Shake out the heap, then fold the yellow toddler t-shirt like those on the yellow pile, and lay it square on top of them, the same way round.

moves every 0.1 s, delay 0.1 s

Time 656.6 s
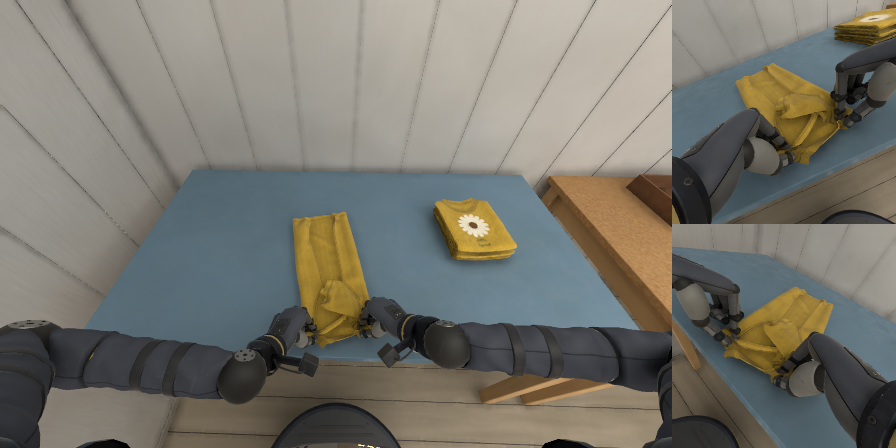C548 R515652304463593497465489593000t516537625i516552626m506543571r491540563l479539557e620591269 L486652301537593508494511401000t517463625i516448626m506457573r490460565l479461558e387597276 E500548

Rm500500497l500500498 Lm500500497r500500497
Rm500500497r500500497l500500498 Lm500500497l500500498
Rm500500497l500500498 Lm500500497r500500497l500500498
Rm500500497r500500497l500501498 Lm500500497l500500498
Rm500500497r499501498l500501498 Lm500500497r500500497l500499498
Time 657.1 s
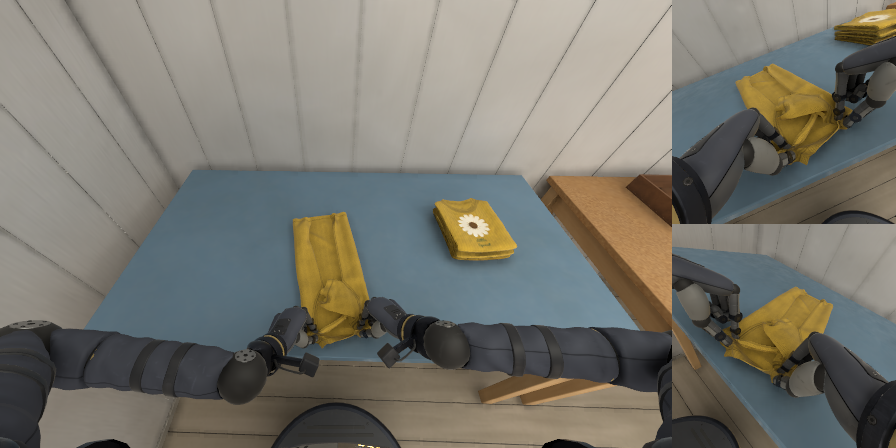C547 R515652304463593497465489593000t516537625i516552626m506543566r491540559l479540554e620591269 L486652301537593508494511401000t517463625i516448626m506457568r491460560l479460554e387597276 E500548

Rm500501498l500501498 Lm500500497r500499498l500499498
Rm500501498r500501499
Rm500501499r500501499l500501499 Lm500499498r499499499
R500501501m500501499 L499501500r499499499l500499499
R500497501500501500500r500501499 L499497501499500501500
R499492502r500501499 L499492502m500499499r500499499
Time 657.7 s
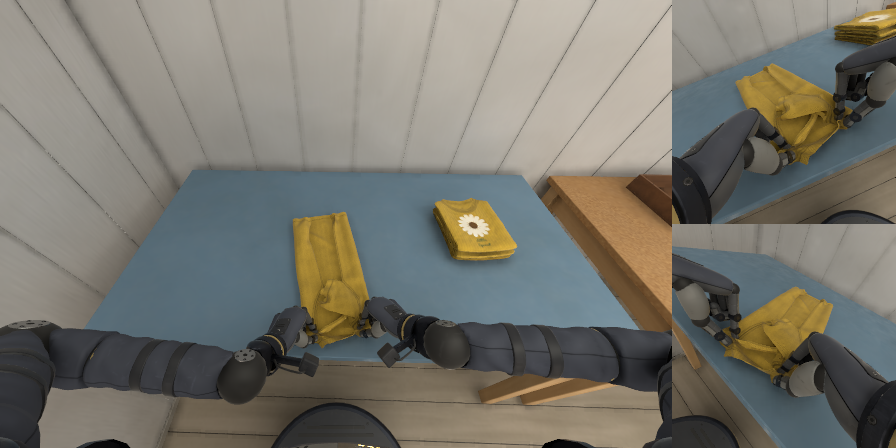C548 R515651304463593497465490593000t516537625i516552626m506545563r490541557l478542551e620591269 L486652301537593508494511401000t517462625i516448626m506456563r490459557l478459551e387597276 E500548

R499488503t502526489i505475489 L500487502r500499499
R499485503500500499500t501519493i503483493r499501499l500500499 L500485503
R499484503t500516495i502486495r499502499 L500484504499500500500r500498499
R499484505499500500500t500518494i502486494 L499484505
R499484506499500500500r500501500 L499484505e498490508
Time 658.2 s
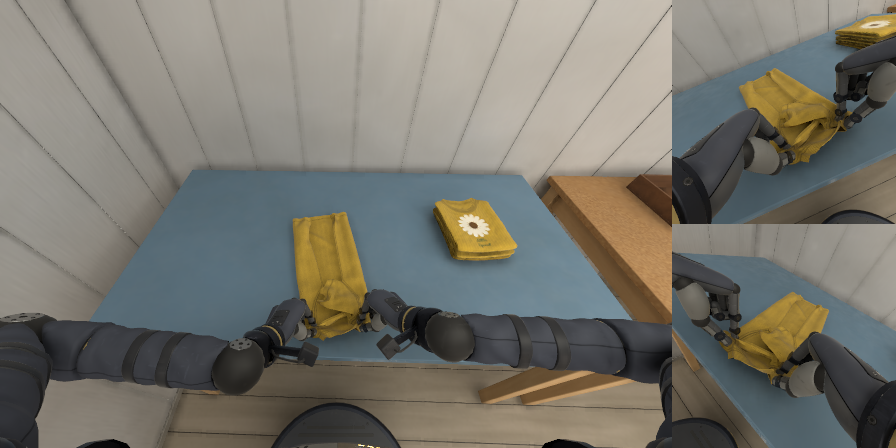C548 R515644305464593497466490593000t516536626i517551625m506545563r490543555l478542550e620589270 L486644303536593507494509401000t517462625i516448626m506455563r490457556l478458551e386595278 E500548

R499484506i503485494 L499484506
R500485506 L499485506499500501500
R500487505499500500500 L499487505
R500489504 L499489504
R500492504 L499492504
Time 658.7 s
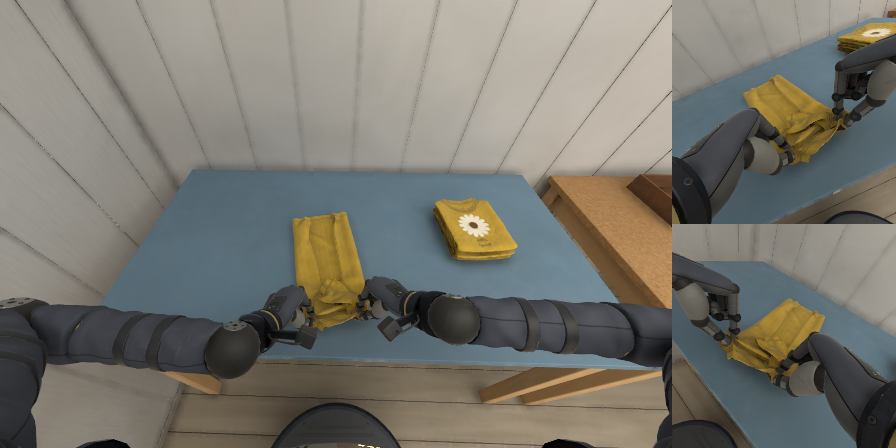C548 R515636308464593495466491594000t517538625i519553626m506545563r490543556l478542550e620584273 L485636305536593506494508401000t517462625i516448626m506455563r490457556l478458551e386590281 E500548

L499496502
hold
hold
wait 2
R499494503e499493506 L500495503
R498489506e498491509 L499489506499500499500
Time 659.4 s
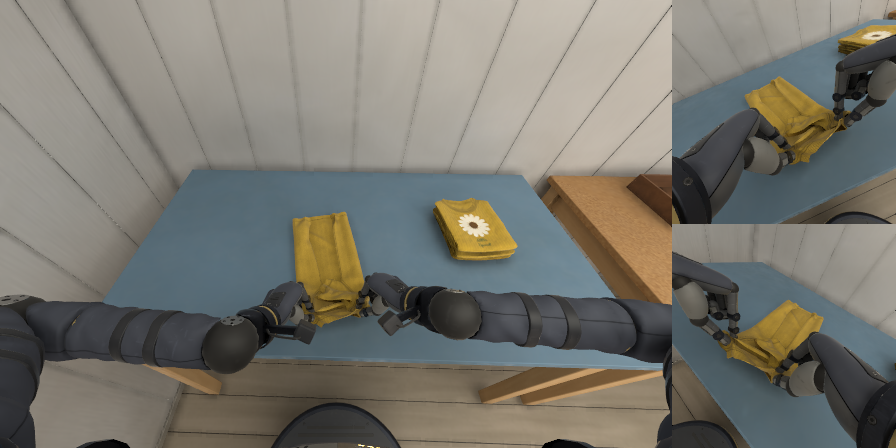C548 R515635309464593495466492594000t517538625i519553626m506545563r490543556l478542550e620583274 L485635306536593506494508401000t517462625i516448626m506455563r490457556l478458551e385589282 E500548

R498487508e498492508 L498487508
R498487508499500499500e498493508 L498487508
R498486509 L499486509499500500500
R498486511499499500500 L499486510
R497486513 L498486512
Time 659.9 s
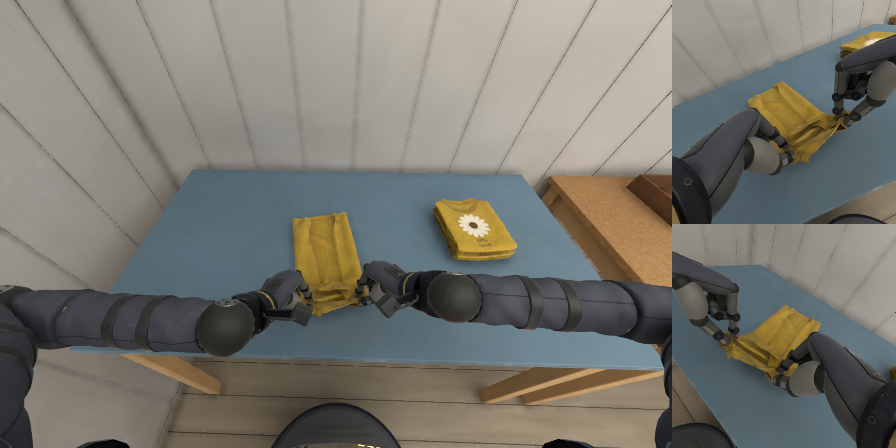C548 R514628313464593495466493594000t517538625i519553626m506545563r490543556l478542550e620579279 L485628310536593504494507400000t517462625i517448626m506455563r490457556l478458551e384584284 E500548

R497486514499500500500 L498487513499501500500
R497487514 L497487514
R497488516499500499500 L497487515499500500500
R497488518 L497488516e498486505
R497488519 L497488519
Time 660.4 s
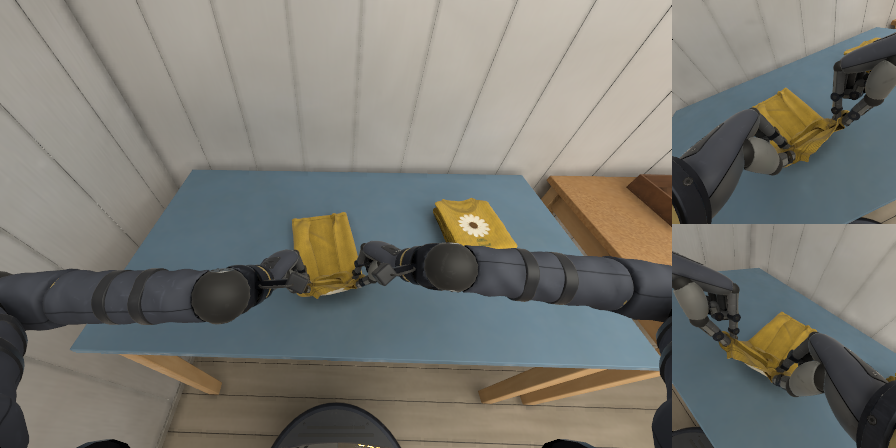C548 R512621321465593493466494594000t517538625i519553626m506545563r490543556l478542550e618574284 L483621318536593503493505400000t517462625i517448626m506455563r490457556l478458551e383578286 E500548

R497489520499500500500 L496489521499500500500
R496490522 L497490521
R495491523 L496492522499500500500
R496493523499500499500e491491512 L496493523
R496495524e491491512 L496494523499500500500
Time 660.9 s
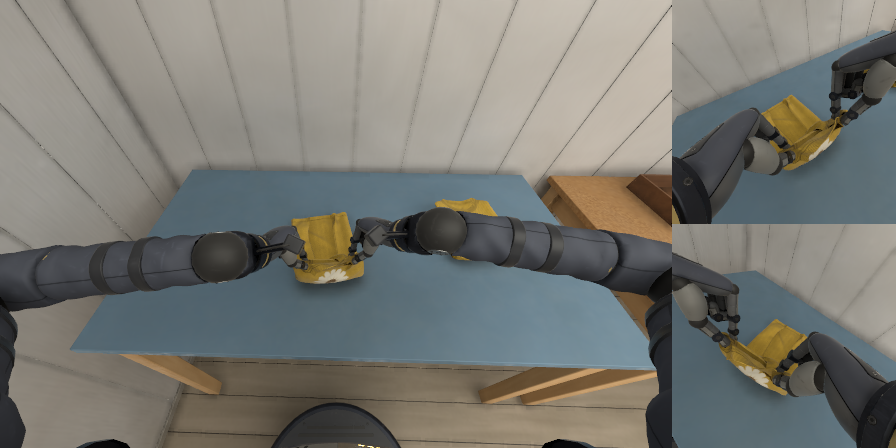C548 R510615332465593491465496594000t517538625i519553626m506545563r490543556l478542550e614571290 L482616329536593501493504400000t517462625i517448626m506455563r490457556l478458551e383572288 E500548

R496495525 L496495524
R496495526499500500500 L496496525499500500500
R496496526 L495496525
R496498526 L495498525499500500500e504493506
R495500526499500500500 L495500525
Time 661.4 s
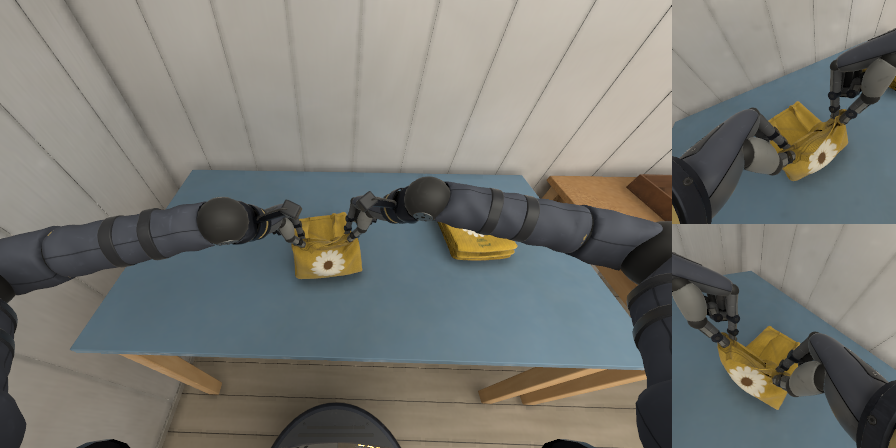C548 R508613346466593489465498594000t517538625i519553626m506545563r490543556l478542550e608567296 L480613342536593499493502400000t517462625i517448626m506455563r490457556l478458551e384569291 E500548

R495502526 L496502525499499500500
R496504526499500499500 L496504526
R496505526 L496505525499500500500
R496505525e485499510 L495506525
R496506524500501500500e484500510 L496506524
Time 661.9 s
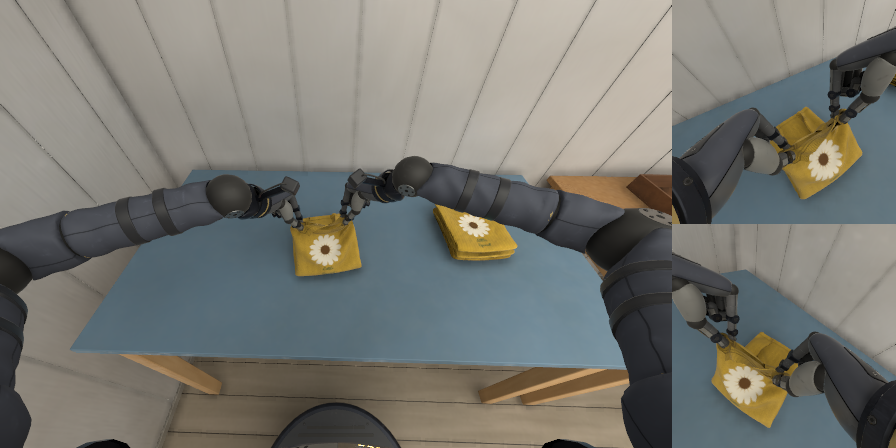C548 R506614360467593487465501594000t517538625i519553626m506545563r490543556l478542550e600567302 L477615356536593497493499400000t517462625i517448626m506455563r490457556l478458551e387568294 E500548

R496507524499501500500e484501509 L496507523499500500500
R496510523 L496509522
R496511522500500499500 L496511521
R496512521499500499500 L496513520499499500500
R497512520t500520493i501481492l500500501 L497513519
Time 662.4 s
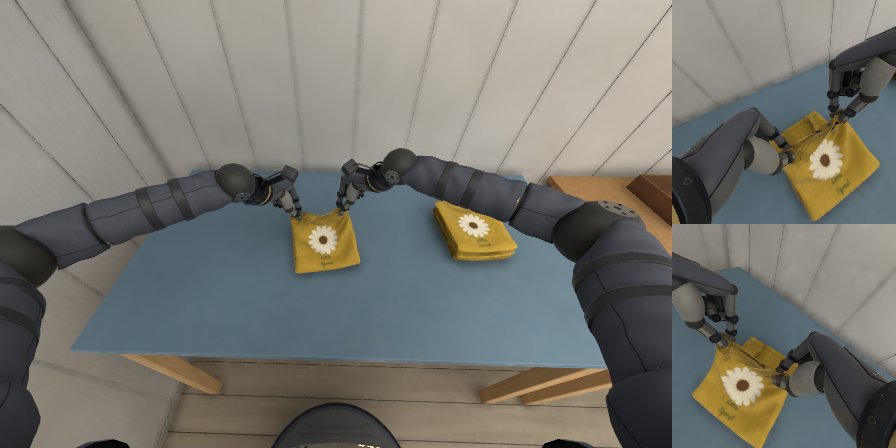C548 R504619373467593485465502594000t517538625i519553626m506545563r490543556l478542550e592569307 L475619368536593495493498400000t517462625i517448626m506455563r490457556l478458551e391569298 E500548

R497514519t500517495i500484494 L497514518499500500500
R497515517500500500500 L497514516e509501507
R497515516499500499500t501518494i503482493 L497515515
R498514515t501517494i502484494l501500500 L497515514500500500500
R498515513 L498515512499500500500
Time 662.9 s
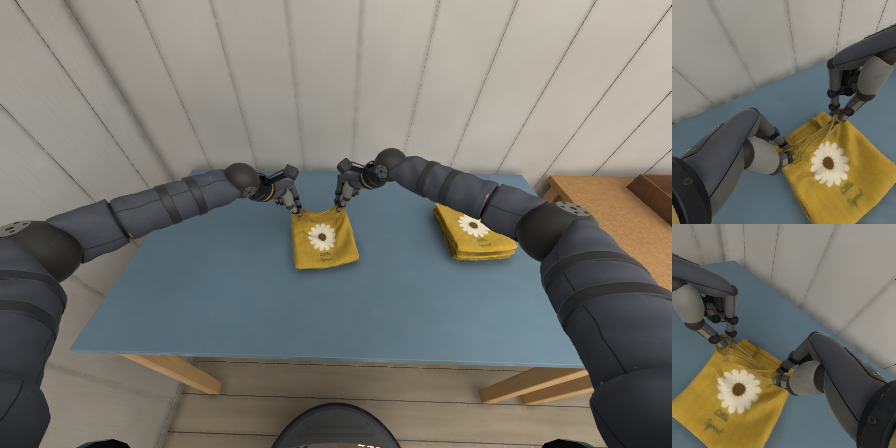C548 R502627383468593483465505594000t516538626i518553626m506545563r490544556l478542551e581572310 L474627378536593494493496400000t517462625i517448626m506455563r490457556l478458551e396571301 E500548

R498516512 L498515511
R498515511499500500500 L498515509
R498514509 L499514508499499500500
R498514507 L498514507
R499514507500501499500 L499514506
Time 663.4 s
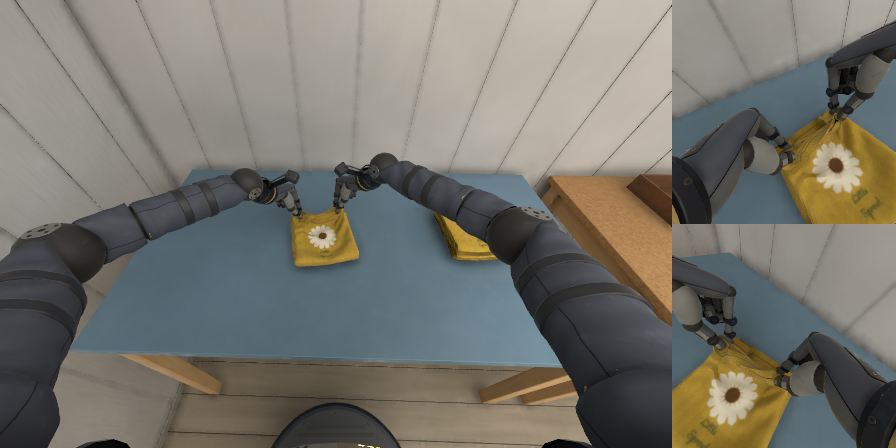C548 R501635389468593482465506593000t514538626i516552626m506545563r490544556l478542551e572577311 L473635384536593492493494400000t517462625i517448626m506455563r490457556l478458551e401575303 E500548

R499514507 L499514505
R499513505500500500500 L499512505500500501500
R499508503 L500507503
R500502501 L500502501500500500500
hold
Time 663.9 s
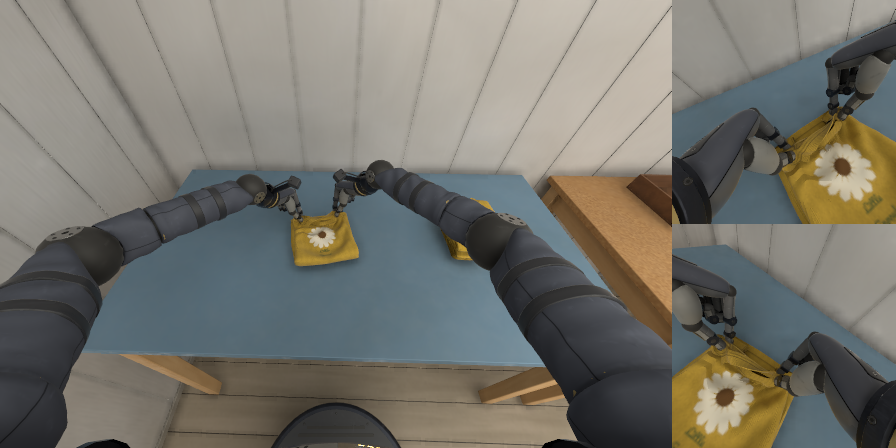C548 R501642392469593481465507593000t514538626i516552626m506545563r490544556l478542551e565580311 L472642386535593491494493400000t517462625i517448626m506455563r490457556l478458551e405578304 E500548

hold
hold
hold
R500502500499500500500 L500503499499500500500
R501505499 L500505499
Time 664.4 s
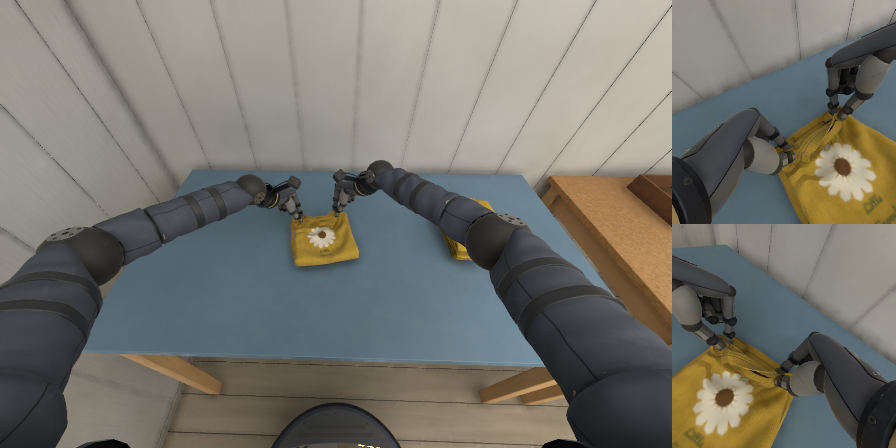C548 R501642392469593482465507594000t514538626i516552626m506545563r490544556l478542551e565580311 L472642386536593491494493400000t517462625i517448626m506455563r490457556l478458551e405578304 E500548

R501507498499500499500 L500507499498500500500
R501508498499500499500 L500507499
R501509498498500499500 L500507498499500500500
R501509499 L500508498499500501500
R500508499499500500500 L500507499498500501500
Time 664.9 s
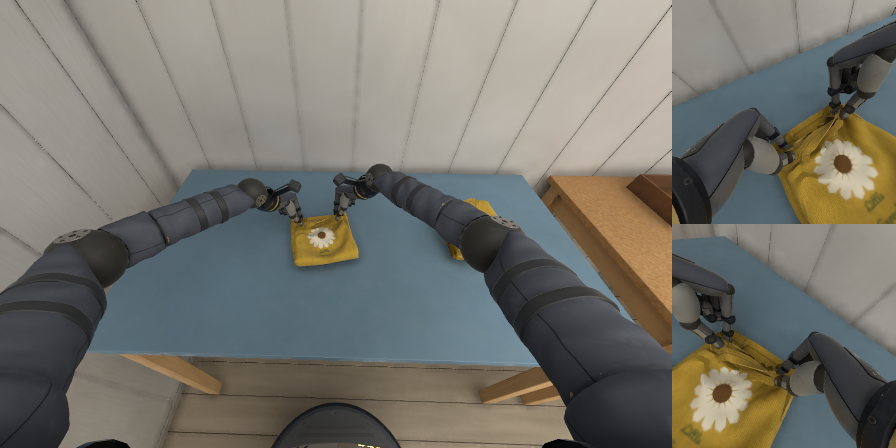C548 R501646391470593479465510593000t514538626i516552626m506545563r490544556l478542551e563581311 L472646386536593489494490401000t517462625i517448626m506455563r490457556l478458551e406579304 E500548

R501507499 L499506499
L499504499
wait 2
L500500500
Lt501474489i505527487
Rt502511496i502491497m500499503r500499502l500499501 Lt500482493i504518492m500501503r500501502l500501501
Rt502500498i500503499m500498507r500498506l501499503 Lt498496498i500501498m500502507r500502505l500501503
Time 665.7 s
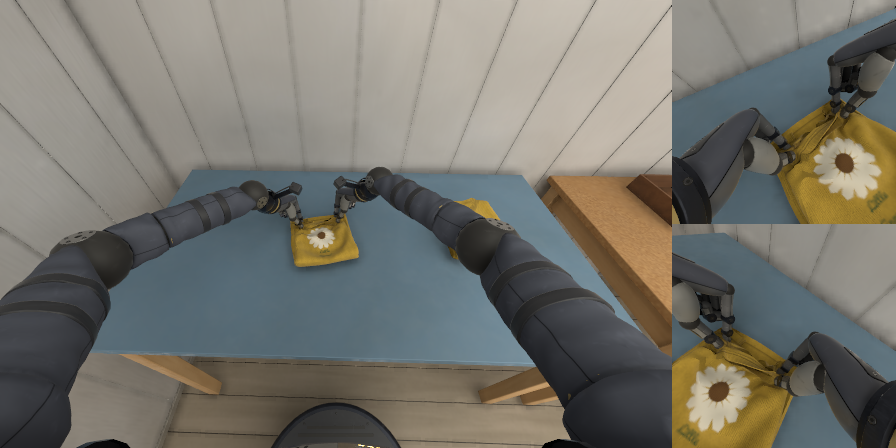C548 R502648391470593478465510593000t514538626i516552626m506545563r490544556l478542551e562582311 L472648385535593487494489401000t517462625i517448626m506455563r490457556l478458551e407580304 E500548

Rt501493499i498511500m500499507r500496507l501497506 Lt498507500i499489500m500501507r500504507l501502507
Rt501492499i498512499m500499508r500498507l501498507 Lt498509500i499488499m500501508r500502507l501501504
Rt500491499i498512499m500500506r500499505 Lt498511500i499488499m500500505r500501505
Rt500494500m500499503r500500502 Lt498508500i499494500r500499503l500500502
Rt501496500i500502500m500500501r500500501l500500501 L500500500i499499501m500500501r500500502
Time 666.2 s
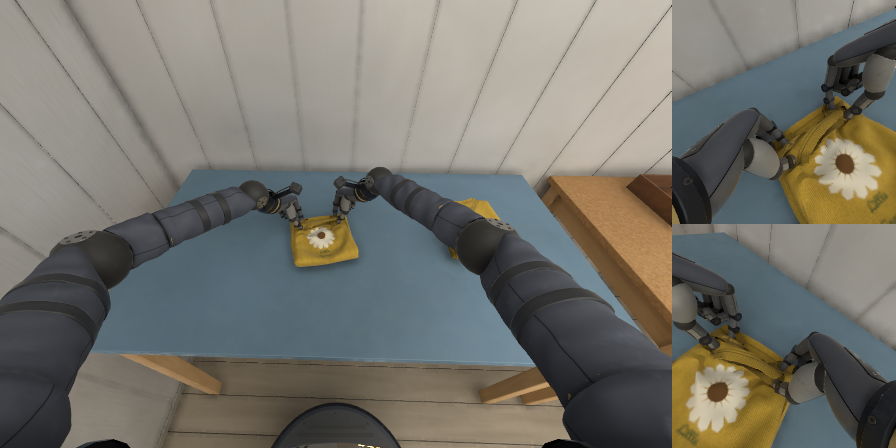C548 R502648391470593478465510593008t515530624i515563625m506543573r490540565l479539558e562582311 L472648385535593487494489401008t516470624i516437625m506457573r490460564l479460557e407580304 E500548

Rt501502500 Lt499500500m500500501
Rt501514497i501490498m500501498r500500499l500500499 Lt500498500l500500501
Rt502524493i503481494m500500497r500500497l501500497
Rt502525491i503479492m500500497 Lt500498500
Rt502516494i503486495m500500497r500500497l501501497 Lt500499500l500501501
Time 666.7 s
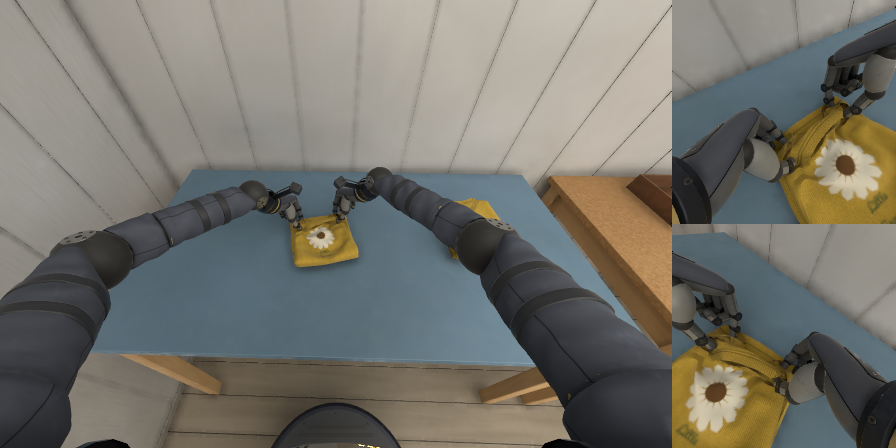C548 R502648391470593478465510593000t516538622i516558623m507544572r490540564l479539558e562582311 L472648385535593487494489401011t515472624i515435626m506457574r490460566l478460559e407580304 E500548

Rt502511497i502490497m500500497r500500497l501501498
Rt501507498i501494498m500500497l500501498
Rt500504499i500496499m500500497r500500497l500500498
Rt500502500i500498500m500500497l500500498
R500499500t500501500i500499500m500500498 L500498500t500505500i500495499
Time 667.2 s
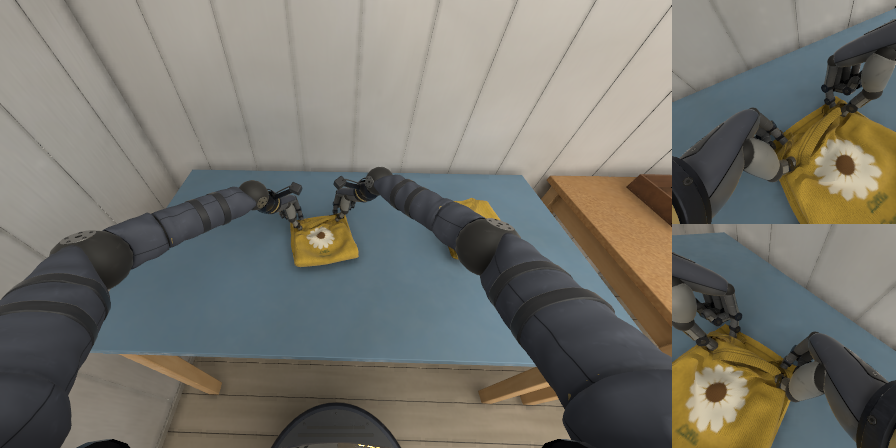C548 R502648391470593478465510593000t516540622i516558623m507543568r490540560l479540554e562582311 L472648385535593487494489401010t515471624i515436626m506457574r490460566l478461560e407580304 E500548

R500495500t500496501i499503501m500500502r500500502l500500502 L500495500501501500500
R500491499501500500500t500489501i499508501m500498504r500501505l500501504e508493502 L500491500502501499500i500496500
R500489499t500486501i499510501m499500507l500499505 L500488500502500499500
R500488499502500501500t500488501r500500504l500499504 L500487499503500500500
R500487497503500501500t500494501m500501504r500500502 L501487497504500500500e491492498
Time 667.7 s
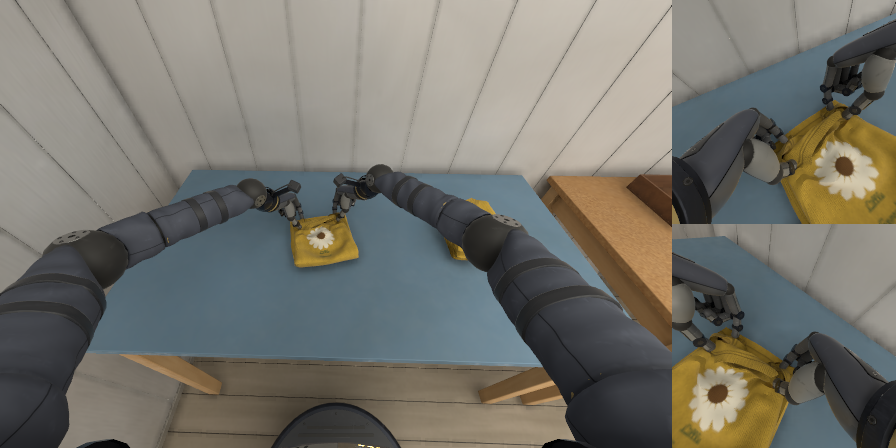C548 R502645391470593479465509593009t515530624i516565625m507542570r490541563l479540557e565580311 L472645385536593489493491401017t515476624i515431625m506457574r490460566l478461560e405579304 E500548

R502487496504500501500r500500502l500500502 L501487495504500499500
R502488494504500502500 L501488494504500500500
R502490493503500502500 L500490493503500500500
R502491493502500501500 L500491493503500500500
R502493494502500501500 L500493495
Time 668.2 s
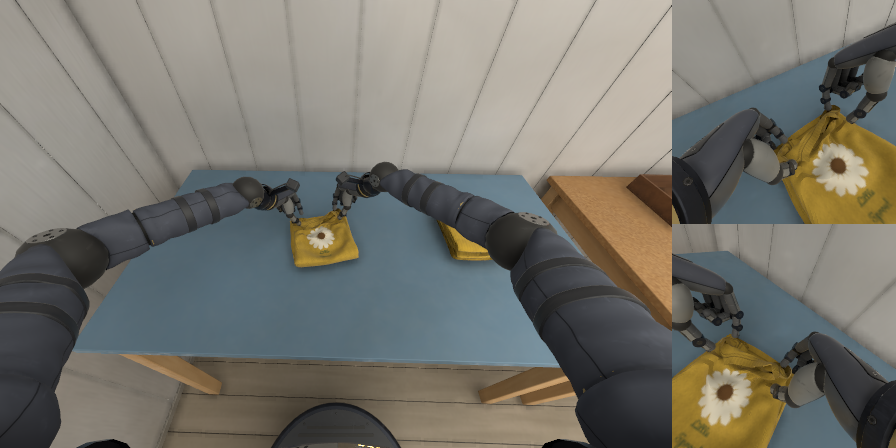C548 R502638389467593486465502594017t515524625i515569625m507543574r490540566l478539560e574578310 L472638383536593496493498400017t515476624i515431626m506457574r490460566l478461560e400576302 E500548

L500497497
hold
hold
hold
hold
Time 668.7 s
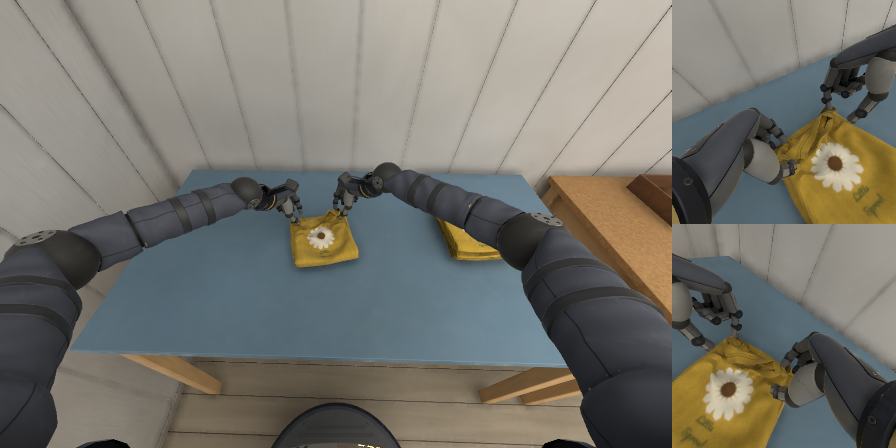C548 R503637387467593487465500594017t515524625i515569625m507543574r490541566l478539560e577578310 L472636382536593497493500400017t515476624i515431626m506457574r490460566l478461560e399576301 E500548

R500501499504501501500 L502501497504499500500
R500502499508501502500 L503502494509498500500
R501503498511502503500 L504503491512497500500
R500503497513502504500 L504503492513496500500
R499504497514502505500 L505505493514496501500
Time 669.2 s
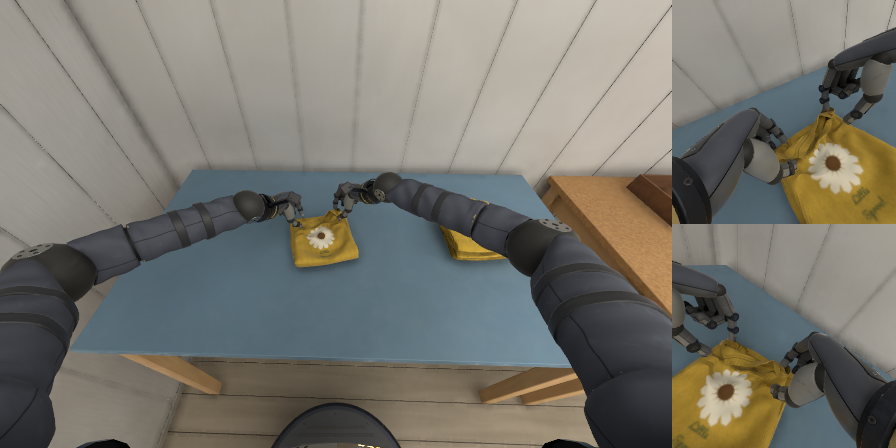C548 R503638388464593500468487594017t515524625i515569625m507543574r490541566l478539560e581579308 L474637380536593511497513401017t515476624i515431626m506457574r490460566l478461560e396580298 E500548

R499504497515501505500 L505506494516496501500
R499505497515501504500 L504507496515498500500
R499505498514502504500 L503509497513499500500
R500506498512502504500 L503510498512500500500e504521487
R500506498512502504500 L503511498511500500500
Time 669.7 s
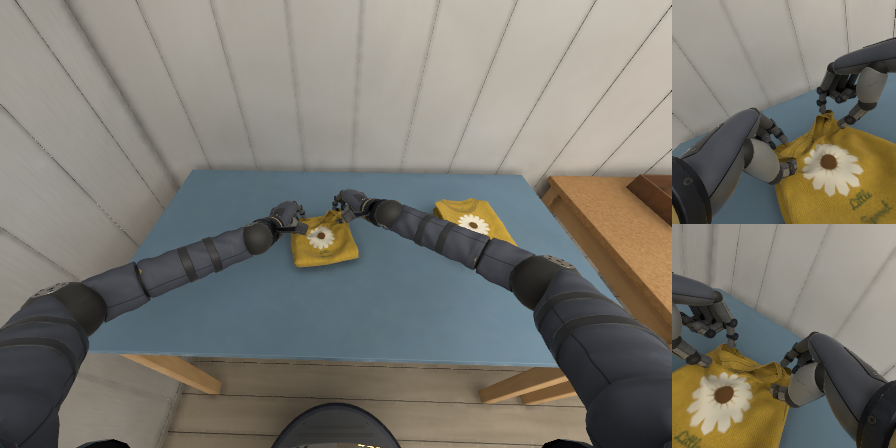C548 R502640387457587525472461588017t515524625i515569625m507543574r490541566l478539560e586592299 L476641378534587536501538408017t515476624i515431626m506457574r490460566l478461560e396593290 E500548

R500505499511501504500 L502511500509500500500
R500505499509501503500 L501510499508500500500
R500503500 L500505500
hold
L500500500
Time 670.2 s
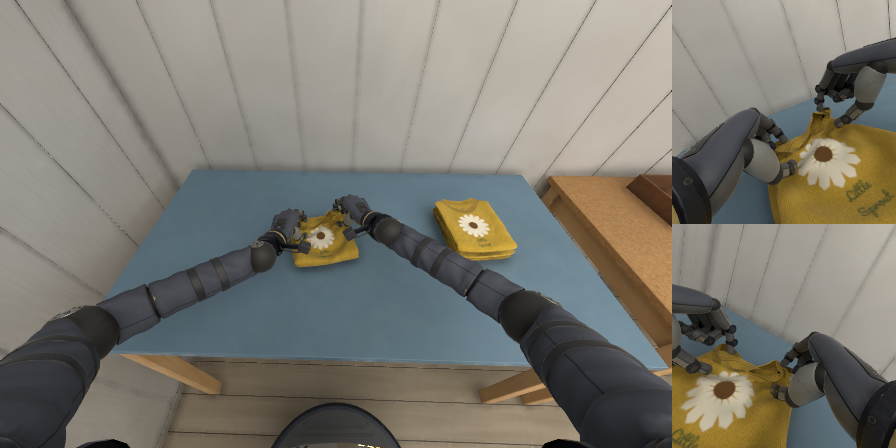C548 R502642387453580538476447582017t515524625i515569625m507543574r490541566l478539560e583606290 L476645378534581547501550413017t515476624i515431626m506457574r490460566l478461560e399602284 E500548

hold
hold
hold
R500500502 L500500503
R499500505 L499500506
R499500508 L498499508
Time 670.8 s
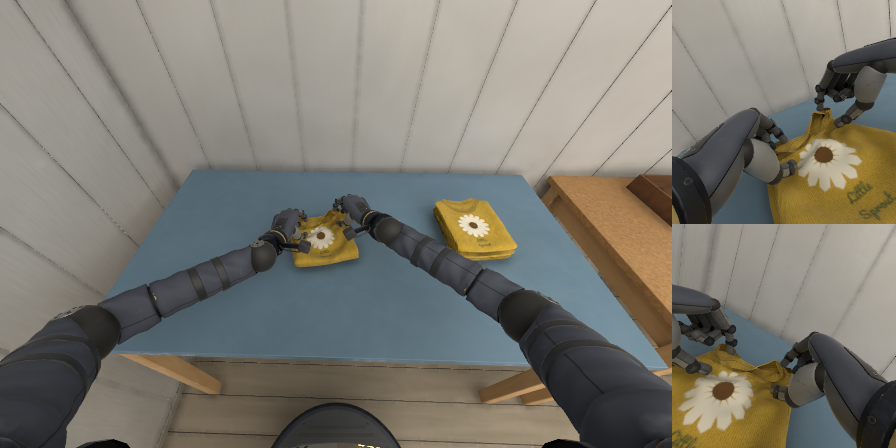C548 R502642388453580538476447582017t515524625i515569625m507543574r490541566l478539560e583606291 L477645379534581547501550413017t515476624i515431626m506457574r490460566l478461560e399602284 E500548

R499500509 L497499510
R498500509501500500500 L498499511
R498499510 L498499512
R499501511499501500500 L498499513
R499501512 L498499514499500501500
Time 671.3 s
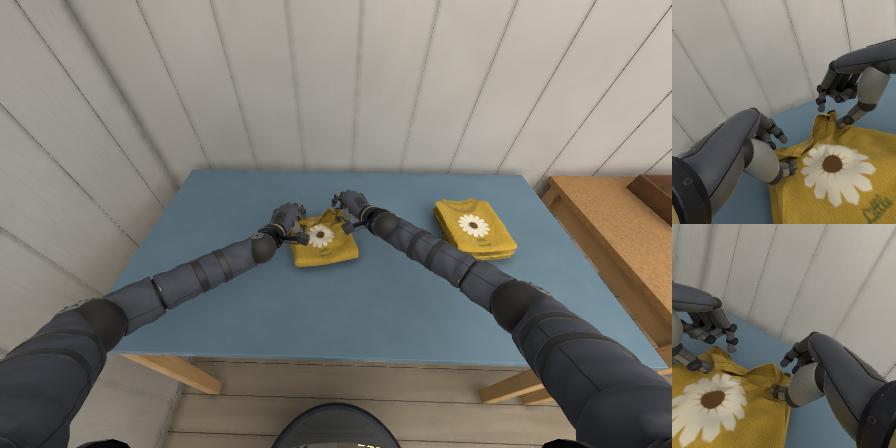C548 R501642393453580538476447581017t515524625i515569625m507543574r490541566l478539560e580603294 L475645385534581547501550413017t515476624i515431626m506457574r490460566l478461560e401601287 E500548

R498502512498500500500 L497498515
R498503512497500499500 L497498516499500500500e504490512
R498503513497500499500 L497498516498500499500e505489513
R499502513497500499500 L497499516498500500500
R499502512497500499500 L497500515497500500500
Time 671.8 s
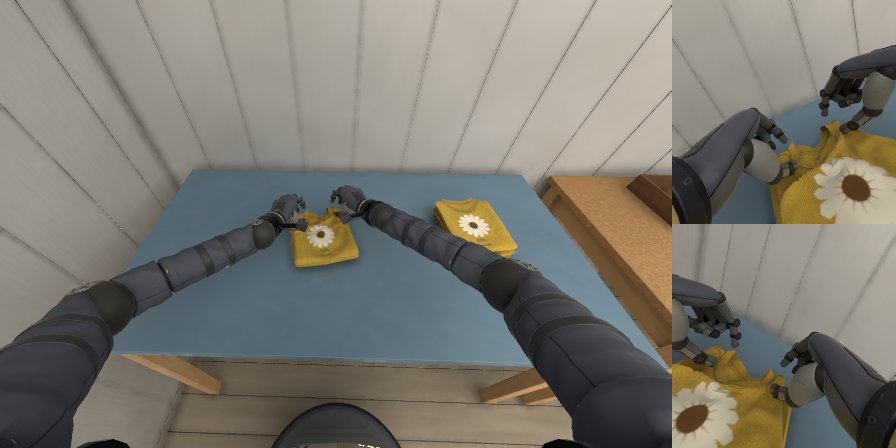C548 R500644400454582535476451584017t515524625i515569625m507543574r490541566l478539560e575597301 L474644393534583545501547412017t515476624i515431626m506457574r490460566l478461560e404597292 E500548

R498502511497500499500 L498500513497500500500
R498503511497500499500 L498500513498500500500
R499502510497500499500 L498501511498500500500
R500502509498500499500 L497501511498500500500
R500501508498500499500 L498501509
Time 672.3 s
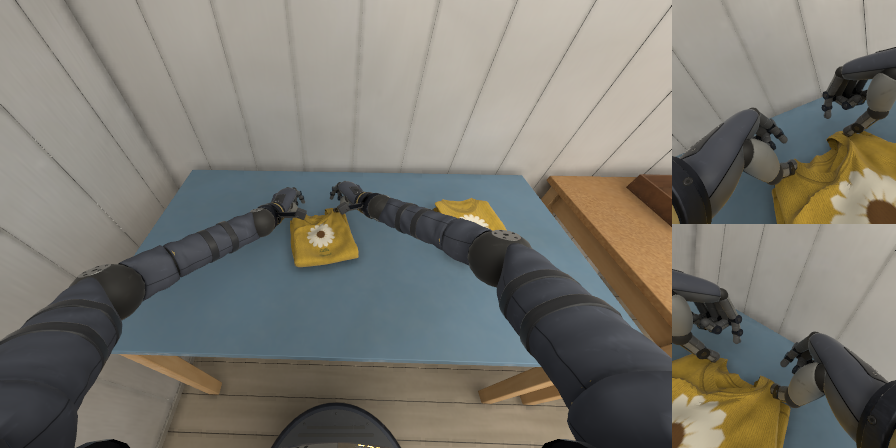C548 R499645405455584530475456586017t515524625i515569625m507543574r490541566l478539560e568586308 L473645400534585541501543410017t515476624i515431626m506457574r490460566l478461560e408593298 E500548

R500500505 L499500505
hold
hold
hold
hold
R500495500501499499500t500495500i500505500 L500495501500501501500t500505500i500495500
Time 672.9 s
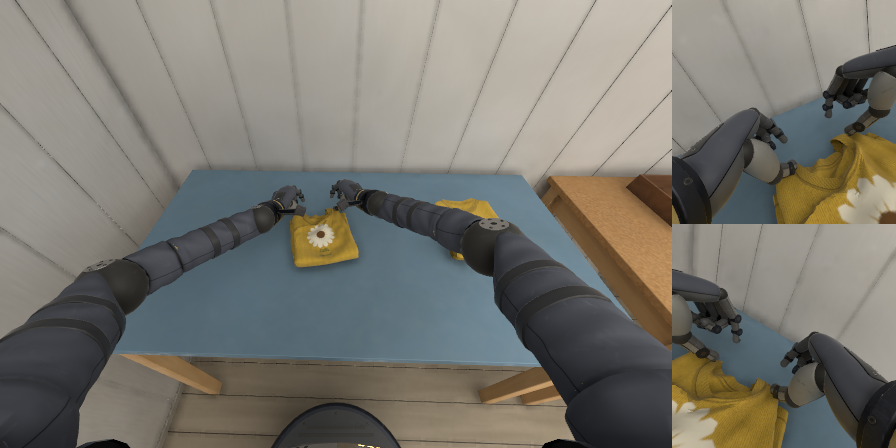C548 R499645407456585529475457587017t515524625i515569625m507543574r490541566l478539560e564582311 L472645402534585540500543410017t515476624i515431626m506457574r490460566l478461560e409592299 E500548

R501490501501498498500 L500490502500502502500
R502487501501497498500 L499487502500502502500
R502487501501497498500 L499488502501503502500
R501487500502497498500 L499487501501504503500
R500488500502496498500 L499487500501504503500
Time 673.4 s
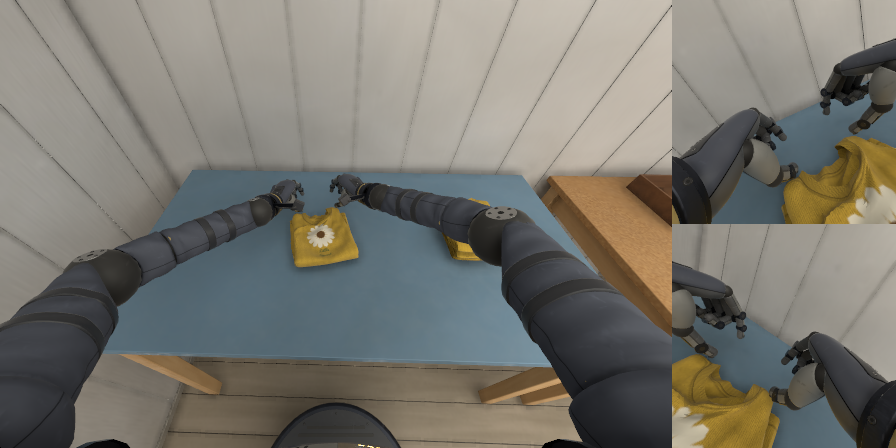C548 R500640408458586529470457585024t515519625i515574625m507543574r490541566l478539560e566577312 L472640403533586540495544410024t515481624i515426626m506457574r490460566l478461560e408588301 E500548

R500488500502494497500 L498488500501505504500
R499488499503492495500 L497489499501507506500
R497489497505490493500 L496489497502510508500
R496490495505489492500 L495489495503512509500
R496490492505488492500 L492490493503513510500
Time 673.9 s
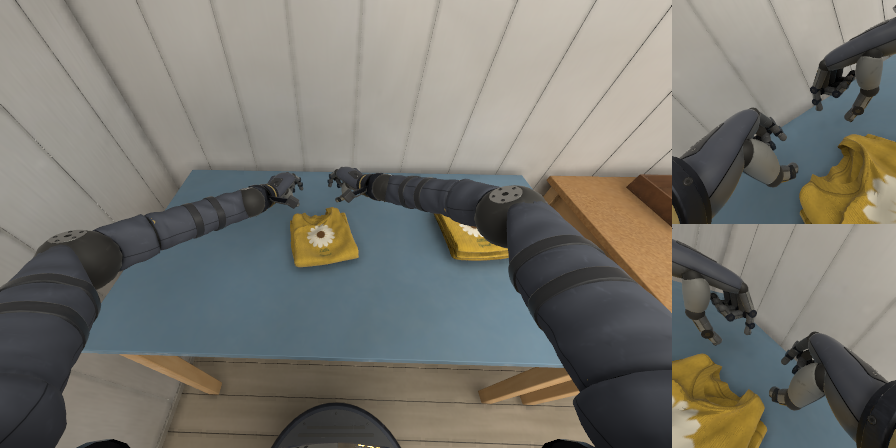C548 R499634407461588529454455576024t515519625i515574625m507543574r490541566l478539560e566568315 L470634402529588538478545414025t515481624i515426626m506457574r490460566l478461560e404579303 E500548

R494489489506487491500 L490489490503513510500
R493489486506487491500 L487489487503513510500
R491489484506487492500 L485490484503513510500
R490490482506487491500 L483490481502513510500
R488491480506487491500 L481491478502513510500
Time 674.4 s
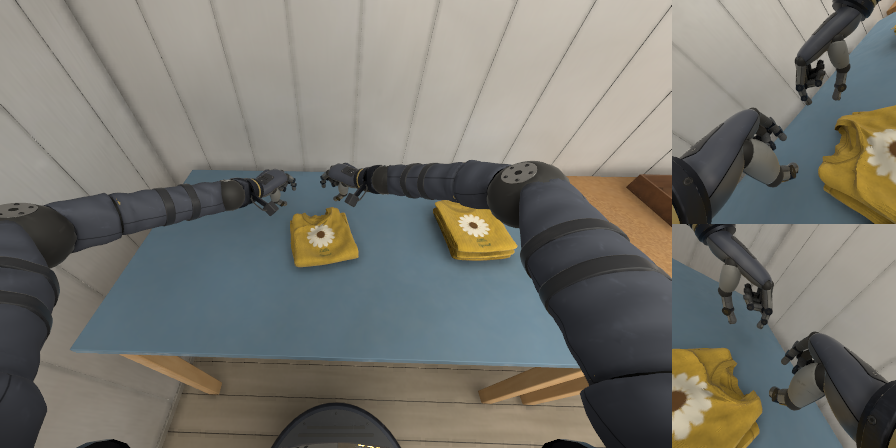C548 R496628400469590530431457558024t515519625i515574625m507543574r490541566l478539560e567558316 L463628396521590538449543425025t515481624i515426626m506457574r490460566l478461560e397564303 E500548

R486491477506487491500 L479491476503513510500
R485492475505487492500 L478492474503513510500
R484492474505487492500 L477493473502513509500
R484494473505487492500 L476494472502512509500
R484495472505488492500 L475495471502512509500
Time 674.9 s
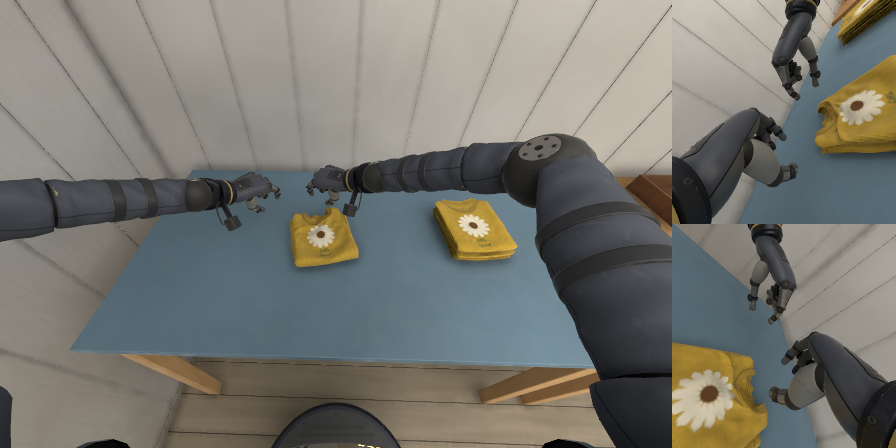C548 R488624388476591534413465534024t515519625i515574625m507543574r490541566l478539560e568548316 L451624382513591539426536443025t515481624i515426626m506457574r490460566l478461560e387550296 E500548

R483495471505489492500 L475495470502512509500
R482496471505489493500 L475496470502511509500
R483497472505489493500 L475497471502510508500
R484498473504490494500 L476498472501509507500
R485498474503491494500 L477498473501509507500e487491478
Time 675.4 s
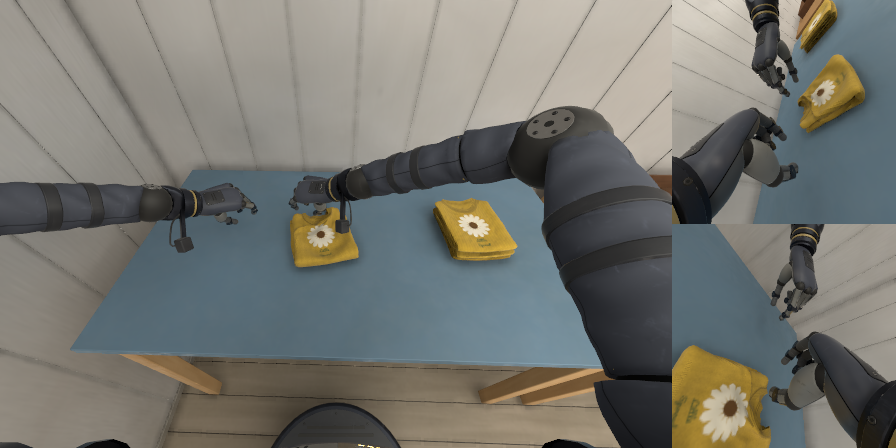C548 R479622373482591538404476512024t515519625i515574625m507543574r490541566l478539560e566540316 L437622366507591542412525461025t515481624i515426626m506457574r490460566l478461560e378539285 E500548

R486499475503492494500 L478499474502508507500e485498475
R487499478503493495500 L480500477501507506500e485504475
R492500486 L488500486500504503500
hold
R501501501500500500500 L501500501500500501500
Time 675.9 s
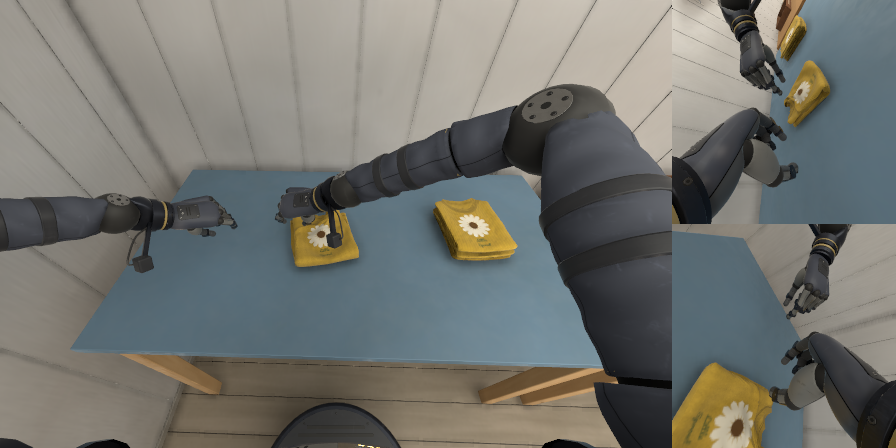C547 R473621362484590540401483500024t515519625i515574625m507543574r490541566l478539560e561534315 L428621356504590543406518472025t515481624i515426626m506457574r490460566l478461560e371538273 E500548

hold
R500500500
hold
hold
R499499500
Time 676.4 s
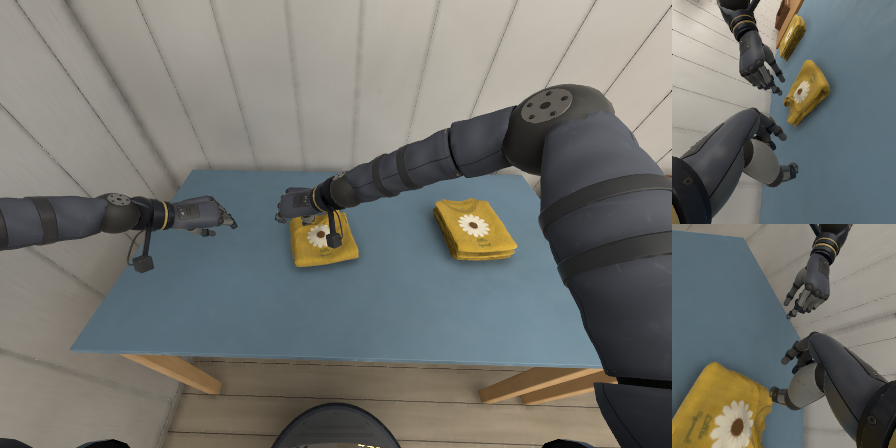C548 R473622362485590540401483500024t515519625i515574625m507543574r490541566l478539560e561534315 L427621356503590543406517472025t515481624i515426626m506457574r490460566l478461560e371538273 E500548

R499499500
hold
hold
B500500498
B500500491
B501500481
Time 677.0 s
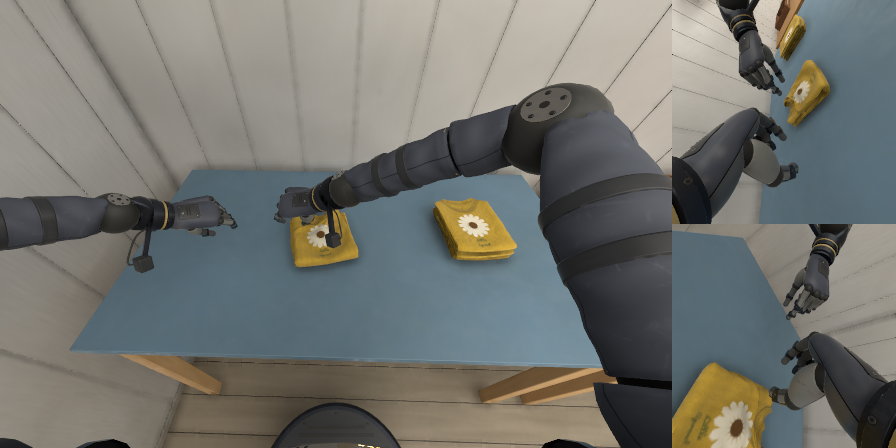C548 R473621362485590540401483500024t515519625i515574625m507543574r490541566l478539560e560534315 L427621356503590543406517472025t515481624i515426626m506457574r490460566l478461560e370538273 E500548

B502500471
R502500501 L502500501 B502500462
L502500501500501500500 B502500454
R502500500 B502500446
B503500439
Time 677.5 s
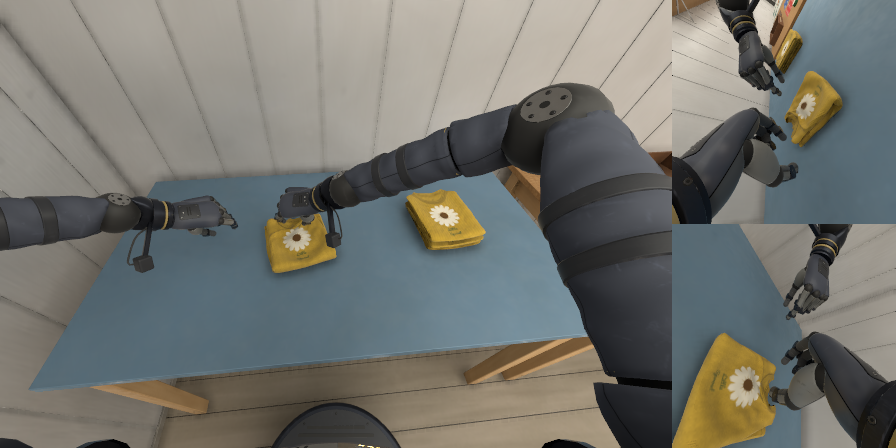C548 R473621362485590540401483500024t515519625i515574625m507543574r490541566l478539560e558534316 L428621356504590543405517473025t515481624i515426626m506457574r490460566l478461560e369538270 E500548

L501499500 B504500433
R501500500 B504500428
L501500501 B503500424
B504500421
R501499499 L501499499 B504500419
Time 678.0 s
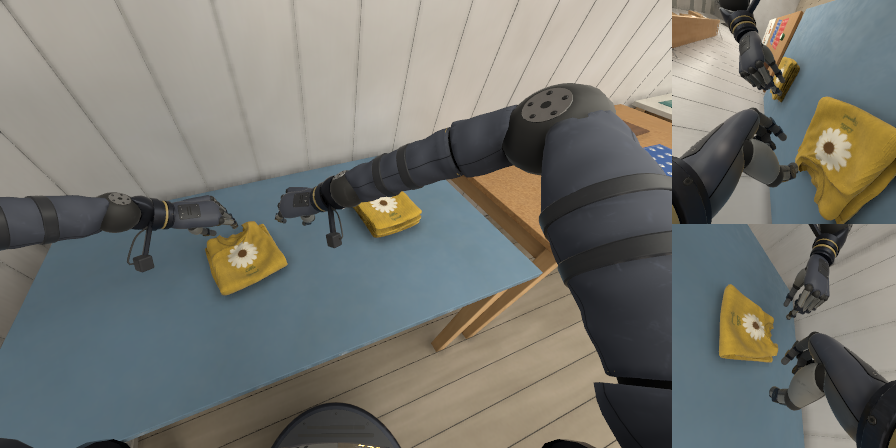C548 R473621362485590540401483500024t515519625i515574625m507543574r490541566l478539560e558534316 L428621356504590543405517472025t515481624i515426626m506457574r490460566l478461560e369538269 E500548

B504500419
B504500420
B504500422
B504500424
B503500429
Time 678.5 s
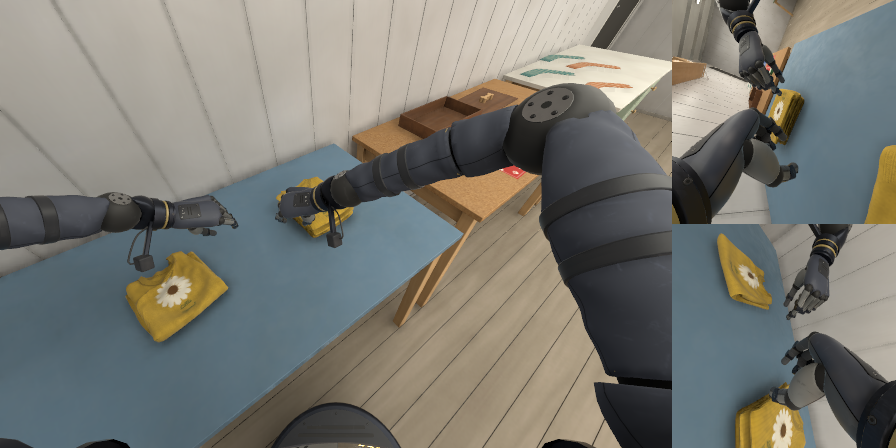C548 R473621362484590540401483500024t515519625i515574625m507543574r490541566l478539560e558534316 L428621356504590543405517472025t515481624i515426626m506457574r490460566l478461560e369538269 E500548

B503500435
B503500441
R499499499 B503500448
L499500499 B502500457
R499500499 B502500466
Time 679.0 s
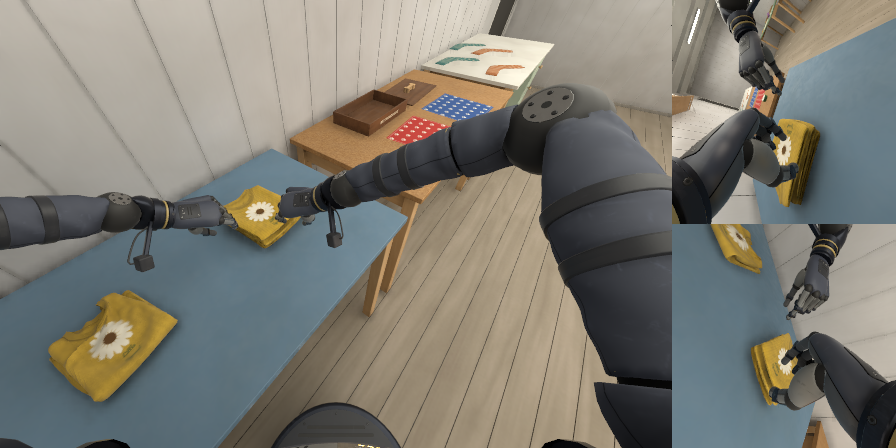C548 R473621362484590540401483500024t515519625i515574625m507543574r490541566l478539560e559534316 L428621356504590543405517472025t515481624i515426626m506457574r490460566l478461560e370538271 E500548

B502500475
B501500484
R498500500 L498500500 B501500493
B509500499
B523500501
